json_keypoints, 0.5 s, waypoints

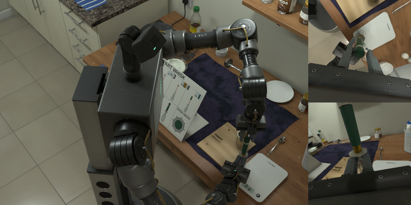R 493 36 159, 36 93 -2, 93 -36 -1, 13. L 493 39 278, -1 -3 -100, 100 6 -1, 36. Base. Camera 282 -963 1570, -11 66 -74, 99 13 -4
{"right": {"points": [450.0, -76.1, 160.7, 477.4, 41.8, 158.9, 508.2, 30.1, 158.7]}, "left": {"points": [494.2, 42.5, 398.3, 521.0, 40.2, 278.0, 465.3, 37.0, 278.6]}, "base": [0.0, 0.0, 0.000]}

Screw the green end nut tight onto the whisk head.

{"right": {"points": [449.9, -76.2, 160.8, 483.2, 39.5, 159.0, 502.1, 32.4, 158.9]}, "left": {"points": [493.4, 42.5, 397.8, 500.9, 45.5, 277.6, 485.2, 31.6, 278.2]}}
